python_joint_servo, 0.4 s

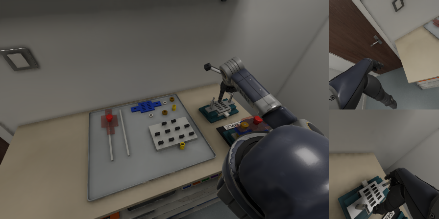R joints 85 71 -72 79 35 -81 58, 430 -641 123, 1 -2 -100, 33 -94 2, 59, tips 15 -4 124, 15 96 127, 6 43 74, -10 40 65, -21 39 59. L joints 94 89 -44 98 93 -99 4, 368 451 346, 0 0 -100, -100 0 0, 96, tips 15 12 123, 21 -106 124, 4 -106 125, -13 -107 122, -28 -104 102. Torso joints 600. Base. Head -34 44. Camera 100 -47 605, 59 -41 -70, -57 -83 0
right.servo_j([1.484, 1.232, -1.259, 1.370, 0.609, -1.421, 1.007])
right.gripper.move(0.059)
right.move_thumb(0.015, -0.004, 0.124)
right.move_index(0.015, 0.096, 0.127)
right.move_middle(0.006, 0.043, 0.074)
right.move_ring(-0.010, 0.040, 0.065)
right.move_little(-0.021, 0.039, 0.059)
left.servo_j([1.636, 1.548, -0.759, 1.706, 1.616, -1.735, 0.075])
left.gripper.move(0.096)
left.move_thumb(0.015, 0.012, 0.123)
left.move_index(0.021, -0.106, 0.124)
left.move_middle(0.004, -0.106, 0.125)
left.move_ring(-0.013, -0.107, 0.122)
left.move_little(-0.028, -0.104, 0.102)
torso.move(0.600)
base.move(0.000, 0.000, 0.000)
head.move(-0.601, 0.768)

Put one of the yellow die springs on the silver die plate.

right.servo_j([1.417, 1.269, -1.192, 1.424, 0.728, -1.454, 0.941])
right.gripper.move(0.031)
right.move_thumb(0.015, 0.019, 0.124)
right.move_index(0.015, 0.079, 0.126)
right.move_middle(0.006, 0.044, 0.075)
right.move_ring(-0.010, 0.040, 0.066)
left.servo_j([1.636, 1.547, -0.760, 1.706, 1.615, -1.734, 0.075])
